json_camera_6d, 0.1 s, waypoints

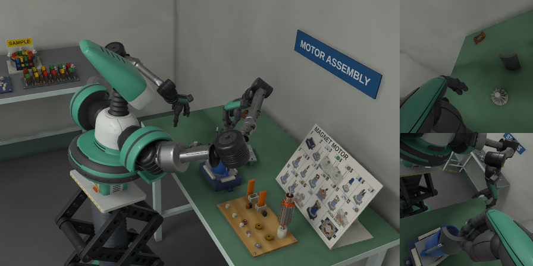R 125 -27 1686, -2 84 55, -84 -32 44, 0, tips 15 46 123, 26 59 127, 5 42 120, -10 43 55, -22 42 51. L -85 -64 1924, -4 84 54, -44 47 -76, 88, tips 15 5 125, 24 -98 126, 6 -99 125, -10 -40 66, -22 -39 59. Base. Camera 1161, 3 -84 -54
{"right": {"position": [0.125, -0.027, 1.686], "rotation": [-0.545, 0.450, -0.708, -0.838, -0.316, 0.445], "gripper": 0.000, "thumb": [0.015, 0.046, 0.123], "index": [0.026, 0.059, 0.127], "middle": [0.005, 0.042, 0.120], "ring": [-0.010, 0.043, 0.055], "little": [-0.022, 0.042, 0.051]}, "left": {"position": [-0.085, -0.064, 1.924], "rotation": [0.895, 0.274, -0.352, -0.444, 0.472, -0.762], "gripper": 0.088, "thumb": [0.015, 0.005, 0.125], "index": [0.024, -0.098, 0.126], "middle": [0.006, -0.099, 0.125], "ring": [-0.010, -0.040, 0.066], "little": [-0.022, -0.039, 0.059]}, "base": [0.000, 0.000, 0.000]}

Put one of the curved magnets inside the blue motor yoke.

{"right": {"position": [0.125, -0.032, 1.683], "rotation": [-0.604, 0.388, -0.696, -0.794, -0.365, 0.486], "gripper": 0.000, "thumb": [0.020, 0.075, 0.106], "index": [0.016, 0.024, 0.106], "middle": [0.004, 0.034, 0.114], "ring": [-0.010, 0.043, 0.055], "little": [-0.021, 0.041, 0.052]}, "left": {"position": [-0.087, -0.064, 1.924], "rotation": [0.897, 0.267, -0.352, -0.440, 0.475, -0.762], "gripper": 0.089, "thumb": [0.015, 0.005, 0.125], "index": [0.024, -0.099, 0.126], "middle": [0.006, -0.100, 0.125], "ring": [-0.010, -0.040, 0.066], "little": [-0.022, -0.039, 0.060]}, "base": [0.000, 0.000, 0.001]}
